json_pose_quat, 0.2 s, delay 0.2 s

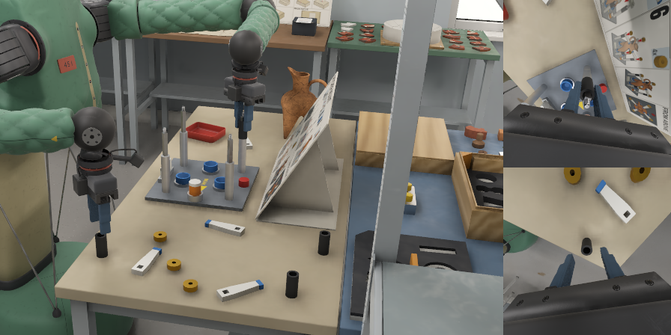R 561 -585 83, 0 0 -100, 77 -63 0, 49. L 713 -96 149, 0 -1 -100, 87 -49 0, 23. Camera 1192 -1593 752, -26 87 -42, 95 30 3
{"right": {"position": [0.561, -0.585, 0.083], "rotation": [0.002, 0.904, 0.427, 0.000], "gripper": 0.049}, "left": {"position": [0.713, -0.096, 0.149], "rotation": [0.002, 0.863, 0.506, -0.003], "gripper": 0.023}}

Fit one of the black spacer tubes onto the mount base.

{"right": {"position": [0.560, -0.584, 0.052]}, "left": {"position": [0.713, -0.096, 0.150], "gripper": 0.038}}
